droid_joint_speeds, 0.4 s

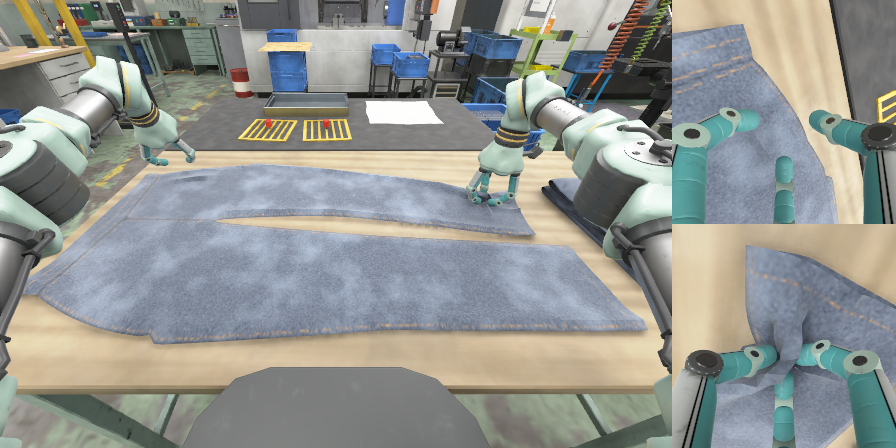R joints 100 27 -103 30 -115 113 -19, 661 -369 13, 0 0 -100, -97 26 0, 17, tips 0 -16 143, 15 8 142, -14 8 142. L joints 98 29 -86 29 -124 80 -8, 776 428 78, 53 13 -84, 81 20 55, 52, tips 0 34 146, 30 -17 146, -29 -17 147. Torso joints 176. Base. Head 0 40. Camera 112 0 401, 76 0 -65, 0 -100 0

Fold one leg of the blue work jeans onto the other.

[0.00, 0.00, 0.00, -0.01, 0.00, 0.00, -0.01, 0.81, 0.000, -0.012, 0.009, 0.017, 0.010, 0.009, -0.019, 0.010, 0.011, 0.00, 0.00, 0.00, -0.01, 0.00, 0.00, 0.00, 0.63, 0.000, 0.000, 0.000, 0.000, 0.000, 0.000, 0.000, 0.000, 0.000, 0.000, 0.000, 0.000, 0.000, 0.00, 0.00]
